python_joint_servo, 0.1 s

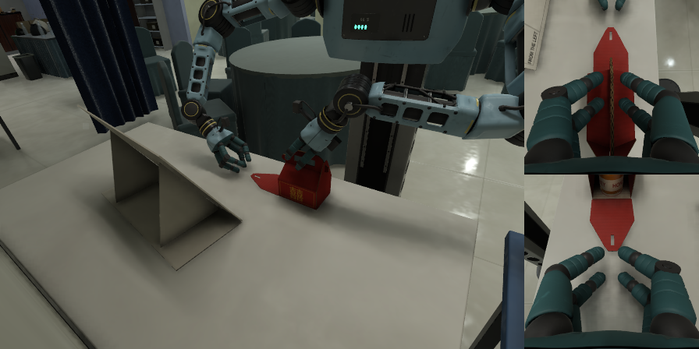R joints 32 82 -83 90 153 -52 -39, 312 -318 811, 5 79 -61, 100 -7 0, 15, tips 18 -16 131, 19 15 131, -19 16 131, -19 -16 131. L joints 45 21 -77 109 57 -64 75, 326 -117 893, -4 -57 -82, -100 7 0, 19, tips 18 17 131, 19 -17 131, -19 -17 131, -19 17 131. Torso joints 750. Base. Camera 889 169 1277, -67 -48 -56, -54 84 -7
right.servo_j([0.556, 1.435, -1.446, 1.574, 2.668, -0.909, -0.680])
right.gripper.move(0.015)
right.move_thumb(0.018, -0.016, 0.131)
right.move_index(0.019, 0.015, 0.131)
right.move_middle(-0.019, 0.016, 0.131)
right.move_ring(-0.019, -0.016, 0.131)
left.servo_j([0.778, 0.358, -1.347, 1.895, 0.998, -1.109, 1.302])
left.gripper.move(0.019)
left.move_thumb(0.018, 0.017, 0.131)
left.move_index(0.019, -0.017, 0.131)
left.move_middle(-0.019, -0.017, 0.131)
left.move_ring(-0.019, 0.017, 0.131)
torso.move(0.750)
base.move(0.000, 0.000, 0.000)

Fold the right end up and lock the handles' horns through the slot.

right.servo_j([0.558, 1.437, -1.445, 1.581, 2.665, -0.906, -0.675])
right.move_thumb(0.018, -0.015, 0.131)
right.move_ring(-0.019, -0.015, 0.131)
left.servo_j([0.777, 0.362, -1.346, 1.896, 0.999, -1.107, 1.299])
left.gripper.move(0.018)
left.move_thumb(0.018, 0.018, 0.131)
